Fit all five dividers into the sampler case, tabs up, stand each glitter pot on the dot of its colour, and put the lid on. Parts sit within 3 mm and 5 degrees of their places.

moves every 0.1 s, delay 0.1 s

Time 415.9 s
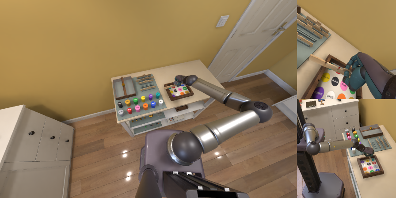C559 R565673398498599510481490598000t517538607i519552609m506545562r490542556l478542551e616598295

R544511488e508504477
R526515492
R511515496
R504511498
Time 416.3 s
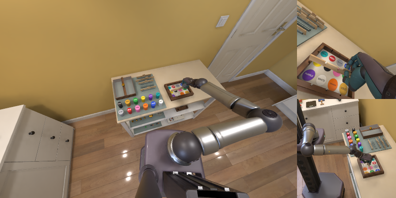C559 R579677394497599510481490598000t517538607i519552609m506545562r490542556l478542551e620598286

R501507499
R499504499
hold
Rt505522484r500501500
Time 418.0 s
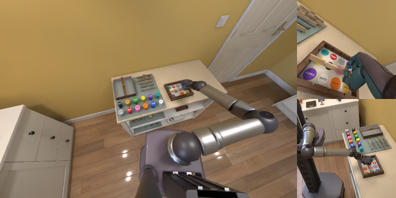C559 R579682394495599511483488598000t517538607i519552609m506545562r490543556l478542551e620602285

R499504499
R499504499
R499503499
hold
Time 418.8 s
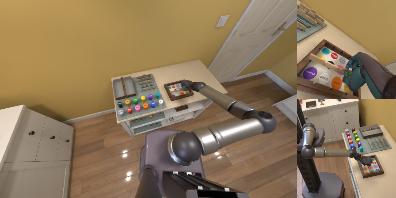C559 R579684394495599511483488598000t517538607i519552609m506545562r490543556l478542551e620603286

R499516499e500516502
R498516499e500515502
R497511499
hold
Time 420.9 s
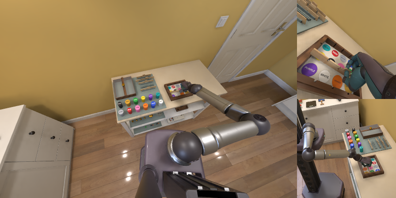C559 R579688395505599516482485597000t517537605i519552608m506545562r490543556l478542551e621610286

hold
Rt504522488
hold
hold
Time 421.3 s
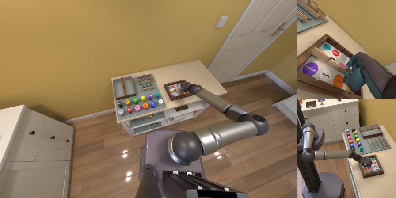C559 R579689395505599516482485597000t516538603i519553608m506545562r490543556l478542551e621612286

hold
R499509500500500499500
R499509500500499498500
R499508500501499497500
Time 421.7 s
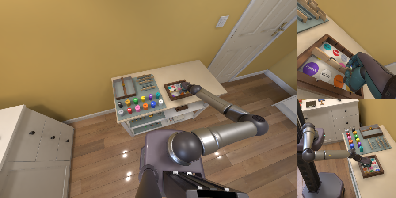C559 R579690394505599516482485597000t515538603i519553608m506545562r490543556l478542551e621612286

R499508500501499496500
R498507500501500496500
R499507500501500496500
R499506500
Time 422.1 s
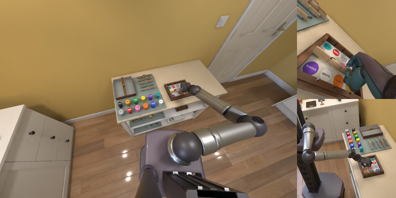C559 R579690394509598518481484597000t515538603i519553608m506545562r490543556l478542551e621614285

R499506500501499497500
R499505500501499496500
R499505500501500496500
R499505500501500496500
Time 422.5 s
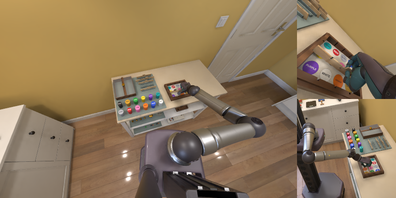C559 R579690394512597520480483596000t515539604i519553609m506545562r490543556l478542551e621616284

R499506500
R499509500
R499511500
R499514500
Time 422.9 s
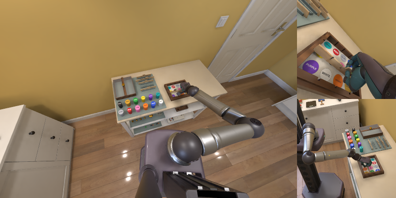C559 R579690394515597521480482596000t515539604i519553609m506545562r490543556l478542551e621618284

R499516500
hold
R500514500
hold
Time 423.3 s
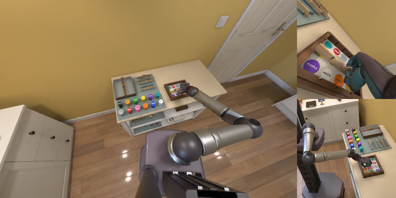C559 R579691395515596522480482596000t514539603i519553609m506545562r490543556l478542551e621619284

hold
R500508500
R500502500
R500497500
R500493500
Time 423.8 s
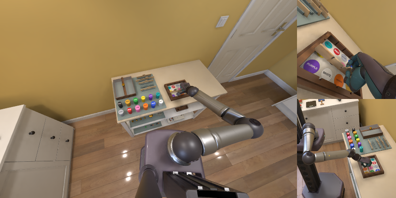C559 R579690394515597521480482596000t514539603i519553609m506545562r490543556l478542551e621619284

R500490500499499498500
R500488500499499496500
R499488500499499494500t506520486i505478480
R499490499498499494500
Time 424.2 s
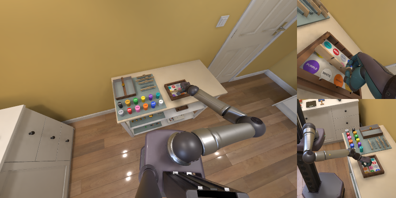C559 R579688394518596520479484596000t514540605i519553610m506545562r490543556l478542551e621616284

R499492499498499493500
R499493499497499493500
R499493498498499494500
R499493498498499495500
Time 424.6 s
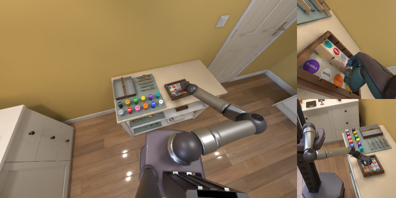C559 R579687394525595517477488597000t514539605i519553610m506545562r490543556l478542551e620612286

R499496498
R499499499499499498500
R499501499
hold
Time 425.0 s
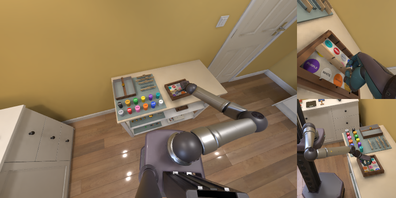C559 R579686393528595516476491597000t514539605i519553610m506545562r490543556l478542551e620610288

hold
Rt506521485
hold
R499498499
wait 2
R499500498501500500500
R500501498502500501500
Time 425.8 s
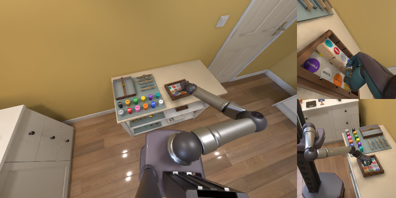C559 R579687393528595516476491597000t514539605i519553610m506545562r490543556l478542551e619610288

R500502497503500502500
R500503498503500502500
R500503498503499502500
R500503498503499502500
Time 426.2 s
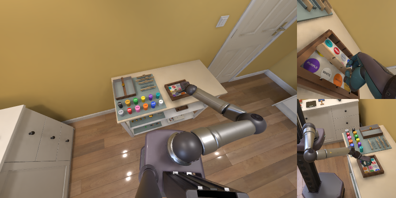C559 R580688393526595518477488596000t514539606i519553610m506545562r490543556l478542551e620613286

R500502497
R500501498502500501500
R500500498501500501500
R499499498501500501500
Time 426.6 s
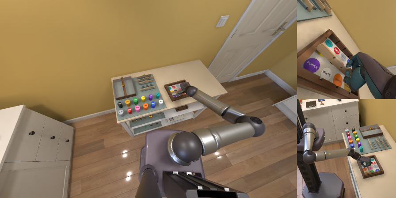C559 R580689393524595521476485596000t514539606i519553610m506545562r490543556l478542551e620616284

hold
hold
hold
R500500499t503512492i502488491
Rt500499500i500499500
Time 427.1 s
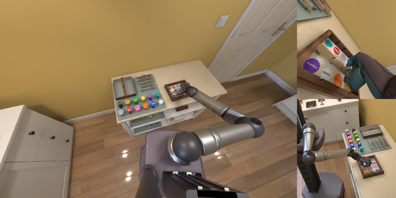C559 R580690393523595522477484596000t514539605i519553610m506545562r490543556l478542551e621617283

Rt500498500i500502500
Rt500495500i499504500
Rt501490501i499512499m500499503r500499502l500499501
R499499499t502492502i499511498m500499506r500500504l501497503
R499499499t502497500i499506498r500499504l500498505
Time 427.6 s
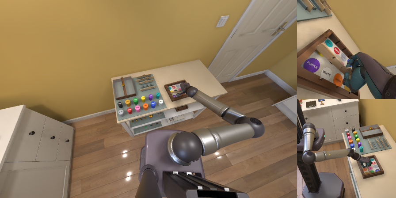C559 R580690393523595522477484596006t515532606i518561610m506545564r490542557l478541552e621617283

Rt502500500i500500499m500500506r500497504l500499504
R499495499m500500503r500498504
R499488499500500501500m500500504r500499505l501500502
R500485499499500502500m500500506
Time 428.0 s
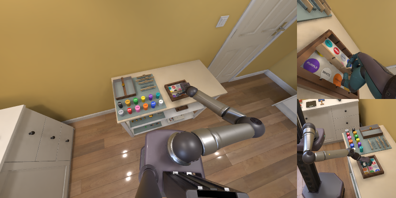C559 R580689393523595522477484596008t517530606i518564608m506544570r490540563l478539556e621617284

R500486499498500505500m500500504l501500502
R500490499496500507500m500500502l500500502
R500493500496500509500
R500494500496500509500
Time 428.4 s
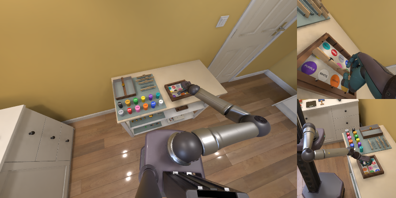C559 R580685393518597519477485596008t517531606i518564608m506544575r490540566l479539559e621611284

R500495499496500509500
R499494499496500509500
R499494499496500509500
R496494499496500509500t500505500i500495500
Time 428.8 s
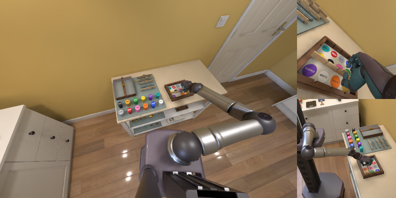C559 R580684393507599514479488597008t517531606i518564608m506544575r490540566l479539559e621604285

R489495497496500508500
R479496494497500506500i500495500e499499503
R470497490i500495500e500506502
R463498488t500501500i500495500e500512503
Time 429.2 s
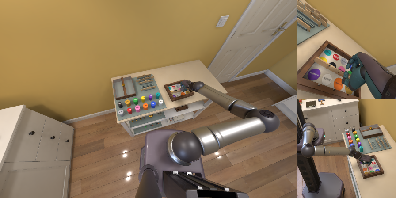C559 R575682392499599510480490597001t517535606i518558608m506544575r490540566l479539559e620600286

R460498488t500496500i501494500e501514503
R463498489t500498500i500499499
R470499491t501506497i501494496m500500498r500500499l500500499
R479499493t500504500i500497499m499500500r499500500l500500501
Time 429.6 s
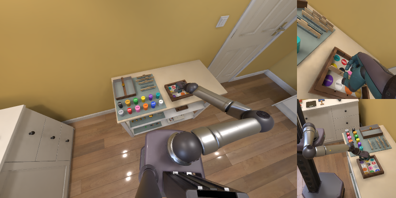C559 R563682388498599510480490597000t517534606i519554608m506544574r490540566l479539559e620605287

R486499495t500504501i500498501l500500501
R492499497t500502501m500500501r500500501
R495499498t500504500
Rt500505500
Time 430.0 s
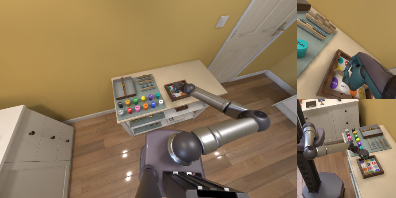C559 R558682387498599510480490597000t517539607i519552608m506544574r490540566l478539560e620607288

Rt501509495i502491494m500500499r500500498l501500498
Rt501505496i501494496m500500497r500500497l501501497
Rt501501498i501497498m500500497r500500497
Rm500500497r500500497l501500497
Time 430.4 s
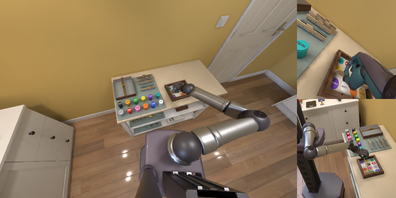C559 R558682386498599510480490597000t517540606i519551607m506544572r490540564l479540558e620607289

Rt500501499i500499499m500500497r500500497l500500498
R499500499m500500497l500500498
R499505498r500501498l500501499
R500510497
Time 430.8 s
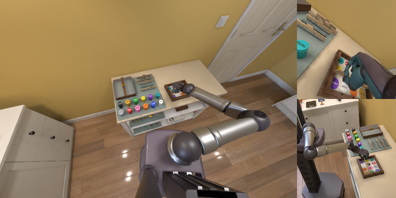C559 R558682386498599510480490597000t517540606i519551607m506544568r490540561l479540555e620607289

R500512497
R500512498
R500511499i501497499
R500514499500500500500t501503499i501495498m500500501r500500501l500499501
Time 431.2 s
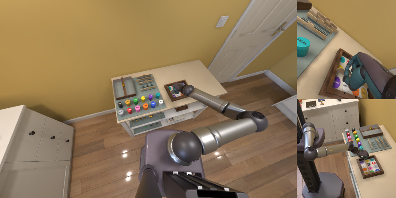C559 R558685386498599510480489597000t517539605i519552607m506544568r490541560l479541555e620609289

R500516499i501495499m500500502r500500502
R499513500t501504499l500499502
R500508499t501505498i501496498
R500506499t501506498
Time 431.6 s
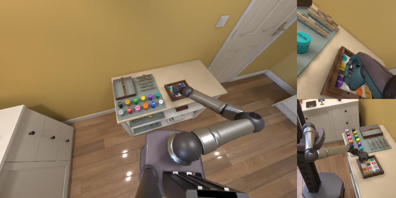C559 R558690386498599510480490597000t518540606i520550607m506544570r490541562l478539556e619613289

Rt501504498i500497498
R500505499t500505498i499496498
Rt501505498i500495498
Rt501506498l501500499
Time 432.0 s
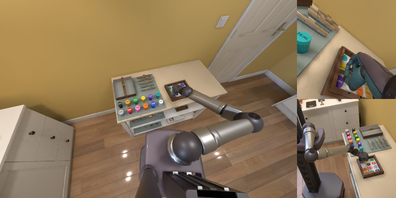C559 R558690386498599511480489597000t517540605i519551606m507544570r490541562l478539557e620614289

Ri501494498
Rt501507498m500500499r500500499
Rt501508497i500493497
hold
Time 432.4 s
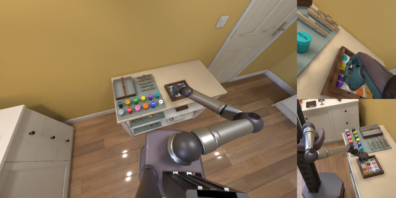C559 R558690386498599511480489597000t517540605i520551606m507544569r490541562l479539556e620614289

R500499499t502507497i500494497
R500488499t501500500i498501500m500500502r500500502l500500501
R494476504t501492503i497509502m500500505r500499503l500500503
R483465512t500490502i497513502r500499503l500500504
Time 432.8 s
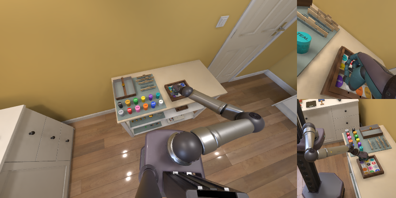C559 R558689386498599510480490597000t517540605i521551607m507544570r490541563l479539556e619613288

R470467521t500492501l500500502
R458478530i498506500r500500502l500500501e482498544
R450490536
R446497538500501500500
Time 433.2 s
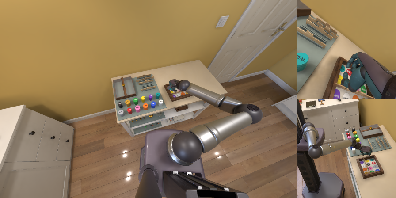C559 R548680394498599510480490597007t518531607i518563608m507544574r491540566l479539559e616607297

R446499539
R446499538
R446499539e458510550
R445499539
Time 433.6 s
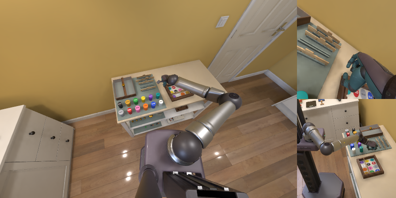C559 R530680407498600510481490598008t518531607i518564608m507544574r491540566l479539559e606610315

R446499539501501500500
R446499539
R446498539501501500500e447506538
R447499539e445508534
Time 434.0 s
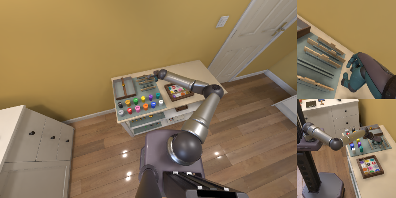C559 R512680421498600510482490598008t518531607i518564608m507544574r491540566l479539559e590612331

R452502535e445510530
R461508528e454509522
R473514519e466511514
R486515510e478512509
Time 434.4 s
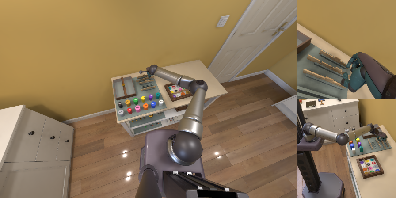C559 R497680432498600510482490598008t518531607i518564608m507544574r491540566l479539559e572614341

R494512504
R499509500
R500506499
R501503499500501500500
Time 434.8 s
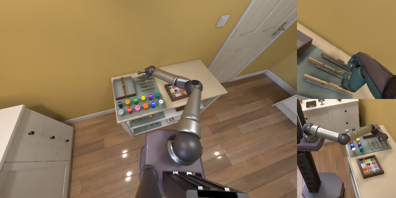C559 R494684434498599510482490598008t518531607i518564608m507544574r491540566l479539559e567617343

R501502499
hold
hold
hold
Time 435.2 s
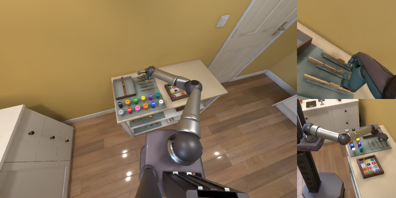C559 R494685434498600510483490598008t518531607i518564608m507544574r491540566l479539559e567617343

hold
hold
R501499499
R502499499
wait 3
R501503498
R501508497501499500500t500505500i501495500
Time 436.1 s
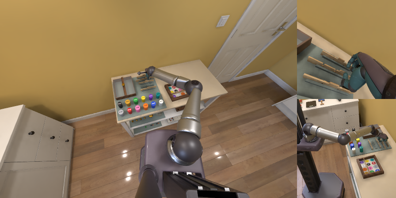C559 R495685434498600510483490598008t518531607i518564608m507544574r491540566l479539559e567617343

R501512497
R500512498i501495500
R500508499i500495500
Rt500501500i500495500
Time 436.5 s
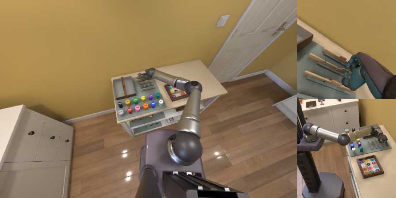C559 R495689434498599511482489598000t518535607i519558608m507544574r491540566l479539559e567619343

Rt500501500i500495500
Rt500503500i501495500
hold
Rt501503497i501496497
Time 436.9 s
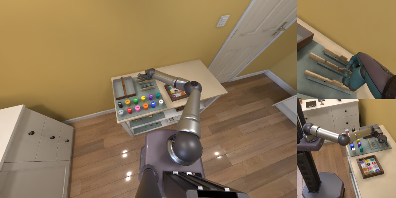C559 R495690434498599511482489598000t518537607i519553608m507544574r491540566l479539559e567619343

Rt501512492i502489492m500500498r500500498l500500498
Rt503519486i504482485m500500497r500500497
R500494499t503521485i504481484m500500497l501500497
R501486499t503523485i505479484m500500497r500500497
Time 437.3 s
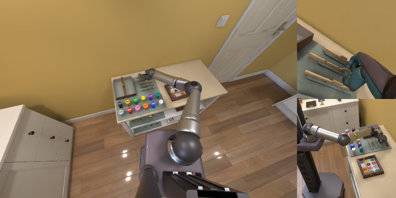C559 R495690434498599511482489598000t518537606i519552608m507544572r491540564l479539558e567619343

R501474499m500500497r500500497l501501498e503491500
R501463499t503522484i505479483m500500497r500500497l500500498
R510459496m500500497r500500497l500500498
R527463490
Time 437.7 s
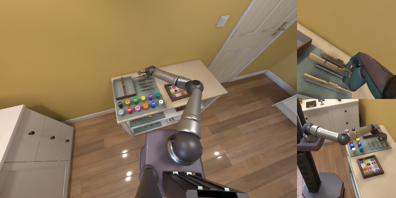C559 R495682434498599511482489598000t518538607i519552609m507544568r491540561l479540555e568617343

R545473484m500500497r499501497l500501498e542486481
R558484479e550492474
R563493477e552496469
R565498477499499501500m500501498r500501499l500501498
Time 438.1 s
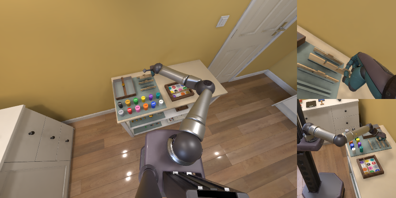C559 R509673429499599511482489598000t518538607i519552609m507544565r490540558l478541553e580611338

R566500477e549496462
R566500477e546497460
R566499476500499500500i505479482r500502499e543498458
R566499476e540497456
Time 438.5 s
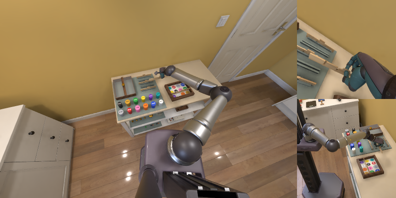C559 R531673421498599510481489598000t518538607i519552609m507545563r490541557l478541551e597609325

R566499476e536497456
R566499477500499500500
R565500477
R565500477
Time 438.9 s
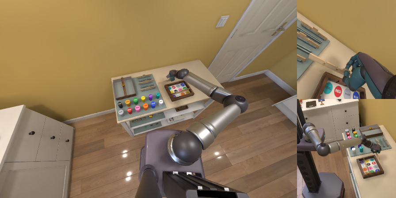C559 R553674413498599511480489597000t518538607i519552609m507545563r490543556l478541551e609609310

R560503478e521504459
R552507481
R537512486500499500500
R521514492
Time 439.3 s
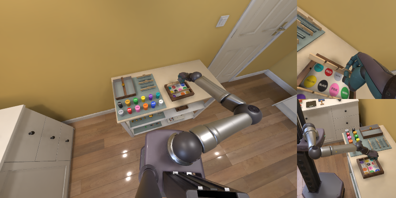C559 R573674407497599511480489597000t518538607i519552609m507545563r490543556l478541551e617608296

R508514496
R502510499
R500507499
hold
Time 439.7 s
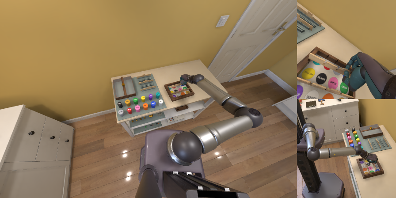C559 R576679406498599511479489597000t518538607i519552609m507545563r490543556l478541551e618610293

R499502499
hold
hold
hold
hold
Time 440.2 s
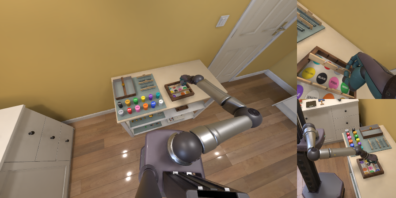C559 R576680406498599511479489597000t518538607i519552609m507545563r490543556l478541551e618611293

hold
R499499499
R498499499
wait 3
R499501499
R500503500500500501500
R500504500
